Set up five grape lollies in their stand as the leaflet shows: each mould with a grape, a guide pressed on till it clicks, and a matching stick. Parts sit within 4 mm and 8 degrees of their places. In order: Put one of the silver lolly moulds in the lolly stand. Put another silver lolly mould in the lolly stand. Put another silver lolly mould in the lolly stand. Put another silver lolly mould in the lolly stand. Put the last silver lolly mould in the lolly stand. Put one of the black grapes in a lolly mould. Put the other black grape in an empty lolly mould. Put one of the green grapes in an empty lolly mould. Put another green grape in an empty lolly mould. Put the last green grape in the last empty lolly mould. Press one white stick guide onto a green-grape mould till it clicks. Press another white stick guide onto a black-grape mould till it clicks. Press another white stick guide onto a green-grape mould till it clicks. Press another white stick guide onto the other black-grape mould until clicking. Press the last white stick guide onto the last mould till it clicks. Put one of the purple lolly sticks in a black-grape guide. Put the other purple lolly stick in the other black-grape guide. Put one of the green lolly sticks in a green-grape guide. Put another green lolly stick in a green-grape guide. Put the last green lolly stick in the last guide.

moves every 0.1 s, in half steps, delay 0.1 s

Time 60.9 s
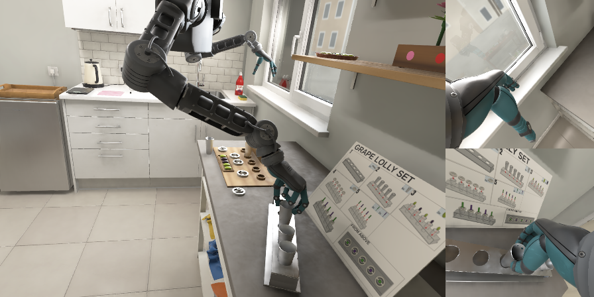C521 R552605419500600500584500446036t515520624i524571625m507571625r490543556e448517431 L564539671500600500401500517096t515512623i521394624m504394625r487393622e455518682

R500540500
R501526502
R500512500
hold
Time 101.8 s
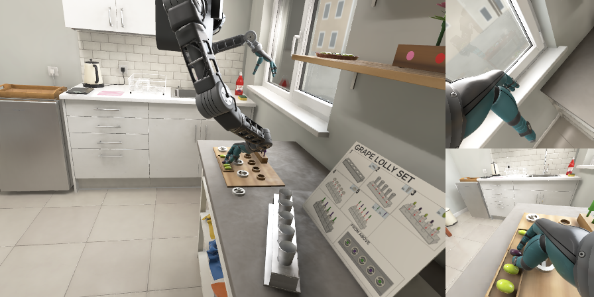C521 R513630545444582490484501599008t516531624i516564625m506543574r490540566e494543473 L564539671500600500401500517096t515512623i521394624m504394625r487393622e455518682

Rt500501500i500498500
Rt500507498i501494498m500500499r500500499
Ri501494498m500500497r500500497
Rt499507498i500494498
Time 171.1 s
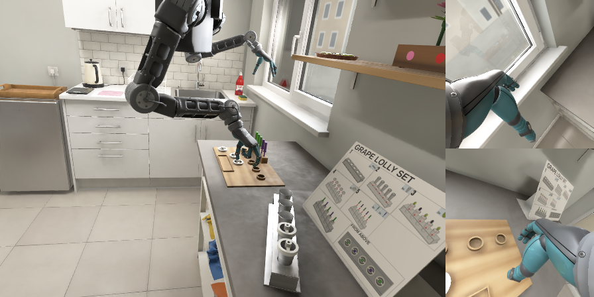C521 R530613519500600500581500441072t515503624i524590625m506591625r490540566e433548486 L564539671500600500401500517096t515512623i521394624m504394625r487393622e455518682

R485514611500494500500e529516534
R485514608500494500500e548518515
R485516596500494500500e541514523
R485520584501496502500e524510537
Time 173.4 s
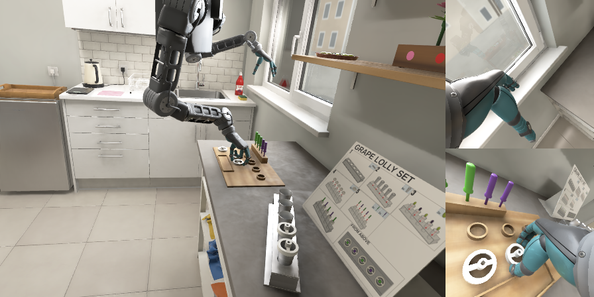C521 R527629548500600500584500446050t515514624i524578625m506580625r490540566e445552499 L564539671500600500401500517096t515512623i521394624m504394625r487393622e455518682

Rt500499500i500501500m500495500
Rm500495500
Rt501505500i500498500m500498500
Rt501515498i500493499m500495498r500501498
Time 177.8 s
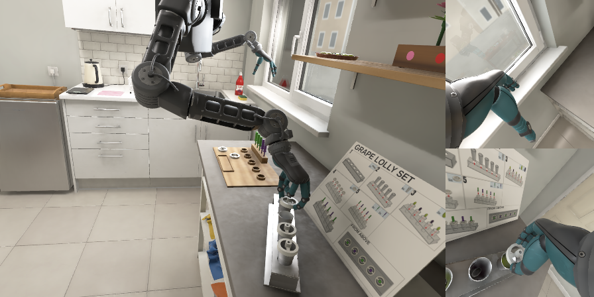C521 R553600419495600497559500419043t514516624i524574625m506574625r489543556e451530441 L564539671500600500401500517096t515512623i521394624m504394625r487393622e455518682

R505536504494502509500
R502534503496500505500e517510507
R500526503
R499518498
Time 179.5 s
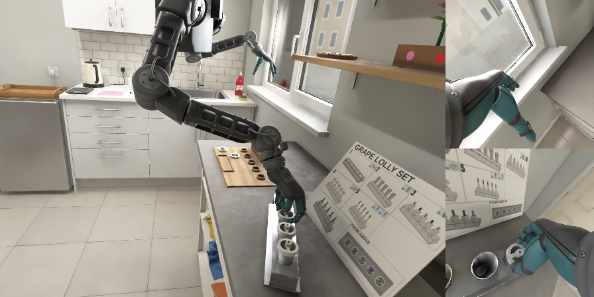C521 R552610418503600503558501419042t514517624i524574625m506574625r489543556e450532444 L564539671500600500401500517096t515512623i521394624m504394625r487393622e455518682

R500516503
R498516504
R495516503
R495518503
hold
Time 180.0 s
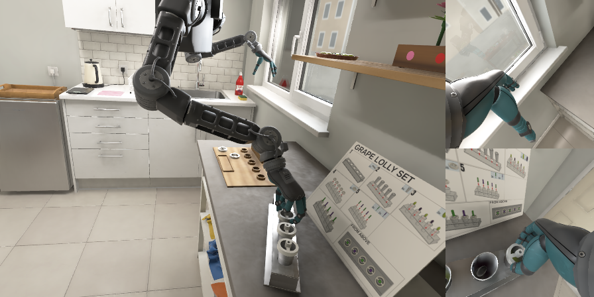C521 R552611418503600504558501419042t514516624i524573625m506574625r489543556e450532444 L564539671500600500401500517096t515512623i521394624m504394625r487393622e455518682

hold
R498506504t503529493i498486497m500486496
R496508505t501510499i499495499m500495499
R498508504t500499500i500501500m500501500
R497504502t500497500i500503500m500503500
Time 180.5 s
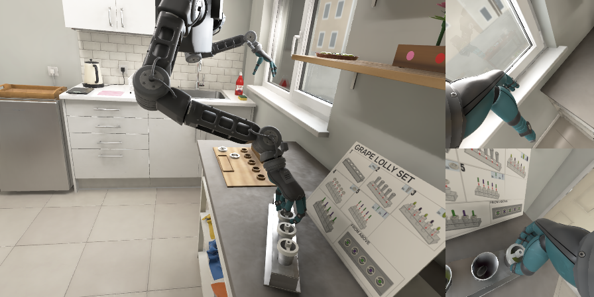C521 R553610418503600504558501419044t514515624i524574625m506574626r489543556e450532444 L564539671500600500401500517096t515512623i521394624m504394625r487393622e455518682

R497502502t500496500i500505500m500505500
R497496502t501486500i500517500m500516500r500498504
R500480503t501488500m500514500r500499505
R499464508t501493500i500509500m500509500r501499505
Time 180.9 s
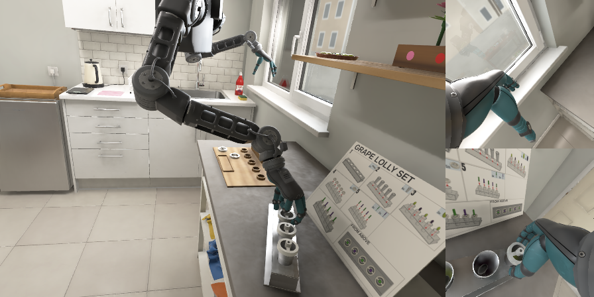C521 R552610419503600504558501419066t514505625i524586626m506586626r489542558e450532444 L564539671500600500401500517096t515512623i521394624m504394625r487393622e455518682

R494460533500496500500t501500500r501499506
R488466562498494501500i499499500
R482482589498492501500r500499504
R480496604500490500500e477510519
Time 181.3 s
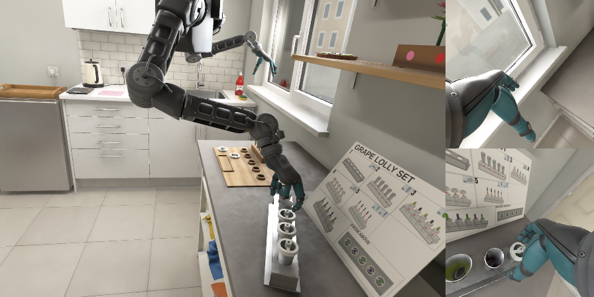C521 R550602428503600503560501420073t515503624i524591625m506591626r490540565e446531443 L564539671500600500401500517096t515512623i521394624m504394625r487393622e455518682

R479508613500488500500e478514525
R479510613498488501500e482518530
R479512613498490501500e485522535
R478512611500490500500
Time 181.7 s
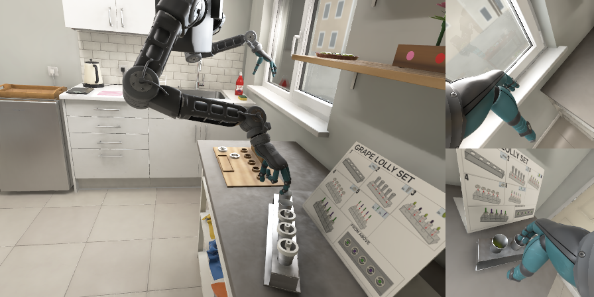C521 R545604454502600502567500426073t515503624i523590625m506591626r490540566e440535450 L564539671500600500401500517096t515512623i521394624m504394625r487393622e455518682

R478514611500490500500
R479514613500490500500
R479514613498488501500e495526542
R478514611500488503500e497524541
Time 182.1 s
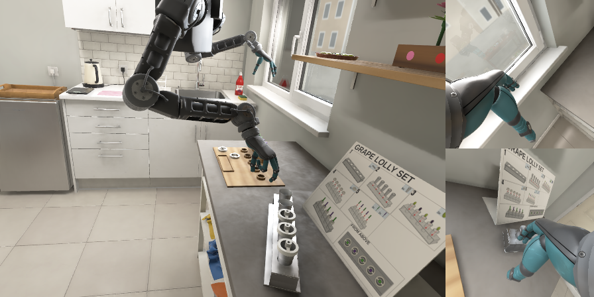C521 R540606478502600501573500431073t515503624i523590625m506591626r490540566e438540460 L564539671500600500401500517096t515512623i521394624m504394625r487393622e455518682

R479514610500490503500e499524547
R479514613500490500500e500522552
R479516613500490500500
R478516611500488500500
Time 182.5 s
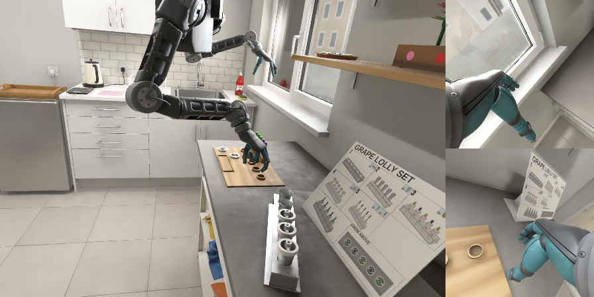C521 R536609499501600501577500436073t515503624i523590625m506591626r490540566e438544467 L564539671500600500401500517096t515512623i521394624m504394625r487393622e455518682

R478514611500488500500
R478514611498490501500e506518557
R478514611498490501500e510518556
R481514611500490500500e510516559
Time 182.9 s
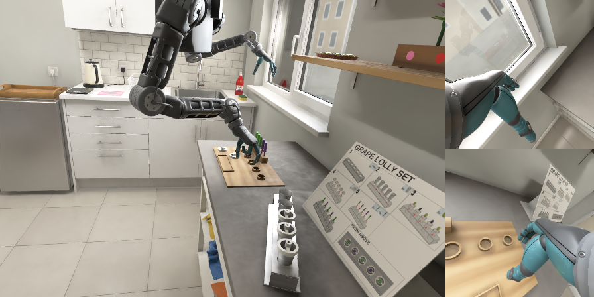C521 R531612525501600500582499443073t515503624i523590625m506591626r490540566e439549483 L564539671500600500401500517096t515512623i521394624m504394625r487393622e455518682

R478514611501488502500e509512562
R478514611501488502500e512510562
R479514613498490501500e515508563
R478514611498490501500
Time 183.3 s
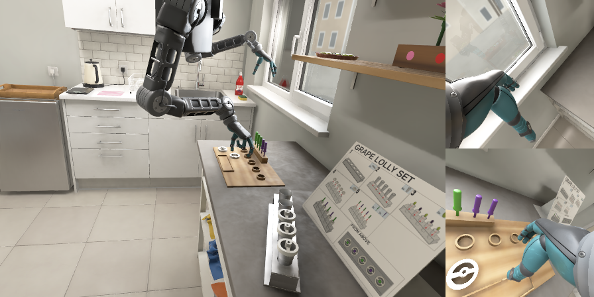C521 R527615545500600500586500450073t515503624i523590625m506591626r490540566e440551493 L564539671500600500401500517096t515512623i521394624m504394625r487393622e455518682

R481514601500490500500
R484518585501492502500
R487524555501494502500
R493526529
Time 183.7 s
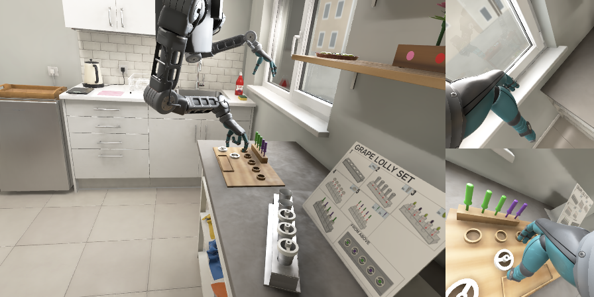C521 R523618565499600499589500455073t515503624i523590625m506591626r490540566e444552506 L564539671500600500401500517096t515512623i521394624m504394625r487393622e455518682

R497518507
hold
R500502500
hold
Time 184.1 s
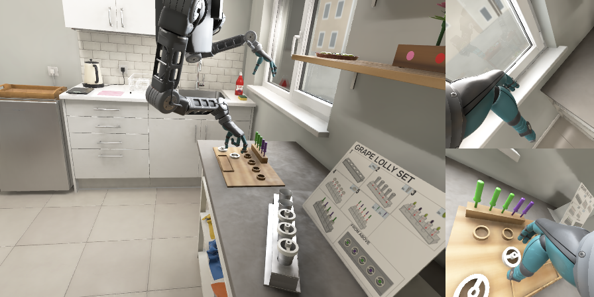C521 R522621568499600499590500456073t515503624i523590625m506591626r490540566e445552508 L564539671500600500401500517096t515512623i521394624m504394625r487393622e455518682

hold
hold
R502506499t500505500i500495500m500495500
R505512497
R507520495500500497500t500505500i500495500m500495500
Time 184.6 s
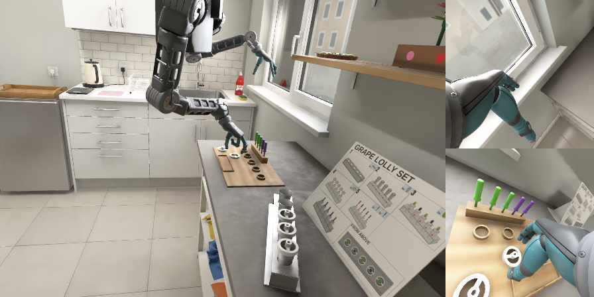C521 R522622567499600500590500456068t515505624i523588625m506588626r490540566e445552508 L564539671500600500401500517096t515512623i521394624m504394625r487393622e455518682

R507526495t500504500i500495500m500495500
R503530498t500504500i500495500m500495500
R502528499t500504500i500495500m500494500
R500520500t500504500i500495500m500494500
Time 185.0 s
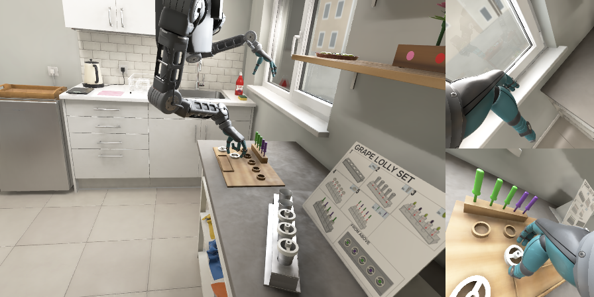C521 R524628567501600500590499456055t515511624i523581625m506581626r490540566e447552509 L564539671500600500401500517096t515512623i521394624m504394625r487393622e455518682

R500512500t500504500i500495500m500494500
R500506500t500504500i500495500m500494500
Ri500495500m500494500
Rt501505500i500495500m500494500
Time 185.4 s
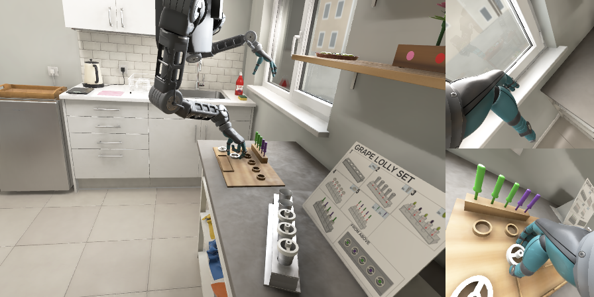C521 R524629567501600500590500456048t514512624i523575625m506575626r490540566e448552509 L564539671500600500401500517096t515512623i521394624m504394625r487393622e455518682

Rt501501500i500495500m500494500
Rt501504500i500499500m500498499
Rt501514499i500496499m500495498r500500498
R494504499t502523497i499493498m500492497r500500497
R498488497t502524496i499490498m500490497r500500497
R500470490t502524496i499489498m500489497r500500497
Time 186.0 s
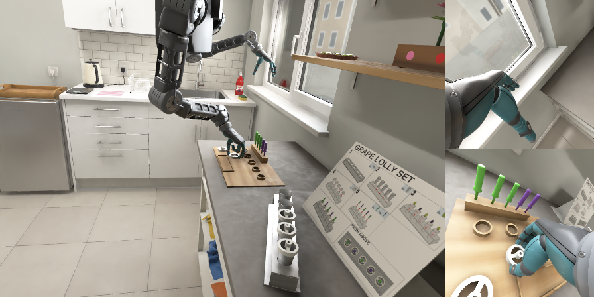C521 R523629567500600500590500456043t514514624i523572625m506572625r490540564e447552509 L564539671500600500401500517096t515512623i521394624m504394625r487393622e455518682

R508460473500502500500m500488497r500500497e489500474
R513462449500504500500m500488496r500500497e490500461
R520468420500506500500r500500497e486500449
R521474402500508500500e485498440
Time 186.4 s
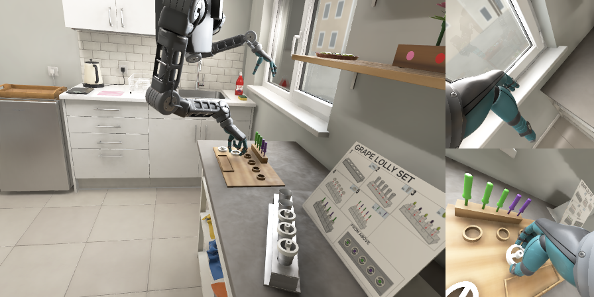C521 R525622561500600500589500454043t515514624i524571625m506572626r490540561e445552504 L564539671500600500401500517096t515512623i521394624m504394625r487393622e455518682

R525476392500508500500r500501497
R528476390499508498500
R526476391498510501500
R526476391498510501500r500501499
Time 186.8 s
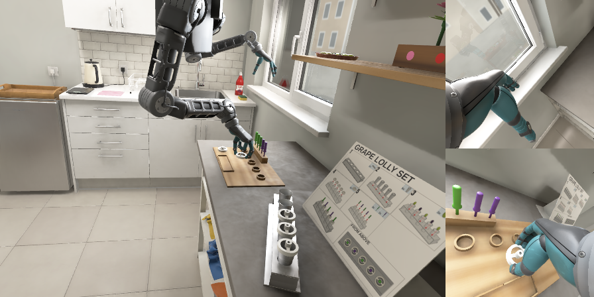C521 R531616536501600500586500449043t515514624i524571625m507572625r490541557e441551488 L564539671500600500401500517096t515512623i521394624m504394625r487393622e455518682

R526474391500508500500e498488438
R526474391499508498500e500486434
R526474391499510498500r500501499e502484440
R527476393500510500500
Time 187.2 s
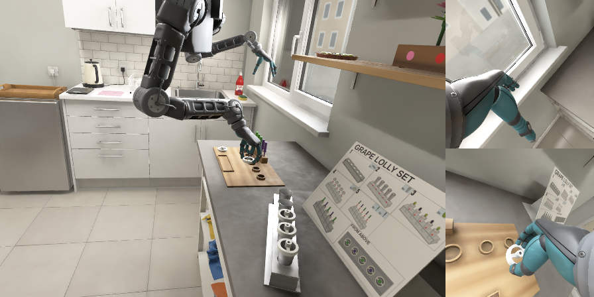C521 R536612516500600500583500444043t515514624i524571625m507572625r490542556e441549478 L564539671500600500401500517096t515512623i521394624m504394625r487393622e455518682

R526476391500508500500
R526476391498508501500
R526476391498508501500e506478447
R526476391500510500500e510476444
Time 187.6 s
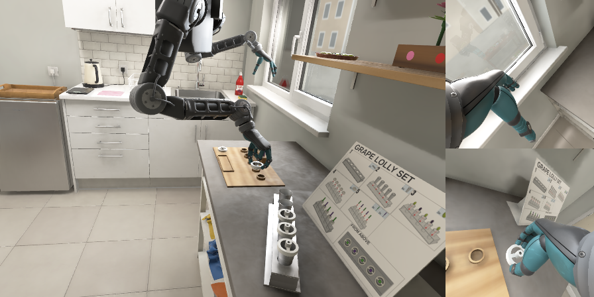C521 R541607493500600500579500439043t515514624i524571625m507572625r490543555e441545467 L564539671500600500401500517096t515512623i521394624m504394625r487393622e455518682

R528474390500510500500
R526474391500508500500
R526474391500508500500
R525476390500508500500
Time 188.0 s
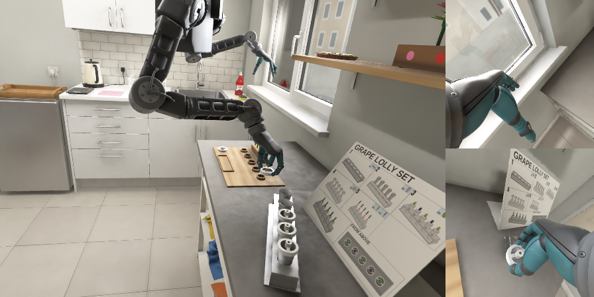C521 R548601467500600500575500433043t515514624i524571625m507572625r490543555e444538454 L564539671500600500401500517096t515512623i521394624m504394625r487393622e455518682

R526476391499510498500e517472459
R526476394497510500500
R524480405500508500500
R519488423500506500500
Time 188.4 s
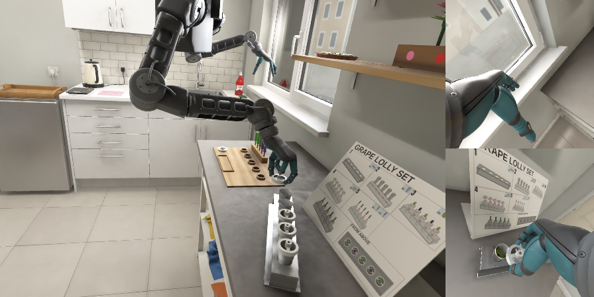C521 R553596445500600499570500428043t515514624i524571625m507572625r490543555e447533446 L564539671500600500401500517096t515512623i521394624m504394625r487393622e455518682

R512504448
R508518473
R502518489
hold
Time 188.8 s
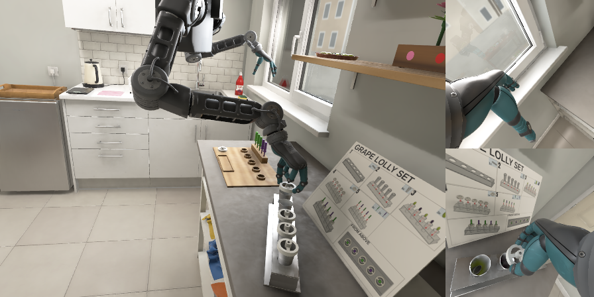C521 R556597435500600500568500427043t515514624i524571625m507572625r490543555e449532445 L564539671500600500401500517096t515512623i521394624m504394625r487393622e455518682

R498500501500502500500
hold
hold
hold
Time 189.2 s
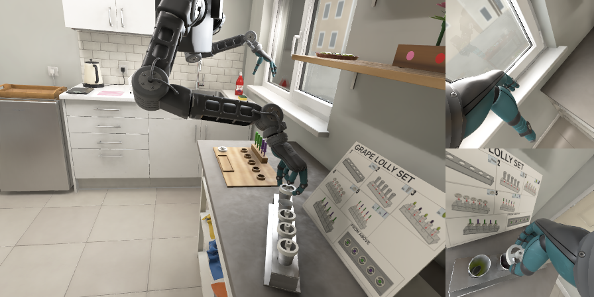C521 R556598435500600500568500426043t515514624i524571625m507572625r490543555e449533445 L564539671500600500401500517096t515512623i521394624m504394625r487393622e455518682

R505508504495500506500t503528494i498487497m499487496
R507516507490500510500t504536490i498483495m499483494
R511524509486500512500t504537490i498482495m499482494
R509530509488502514500t504538489i498481494m500481493
